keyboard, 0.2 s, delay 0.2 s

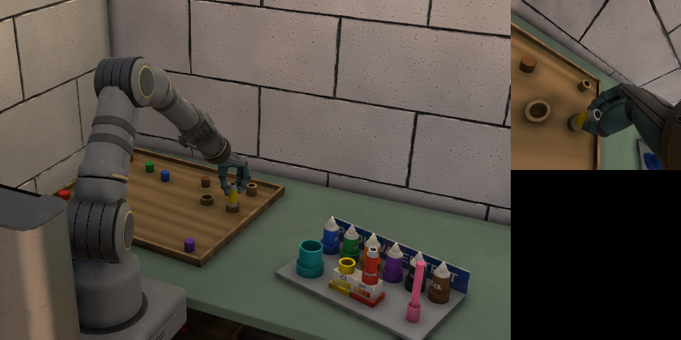R -38 766 1478, 0 100 0, 80 0 60, 17, tips 13 23 105, 20 53 105, 5 52 106. Base. Camera 1692, 1 44 90, 100 -2 0

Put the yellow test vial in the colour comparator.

> r8 s1 x16 thumb 0 -2 1
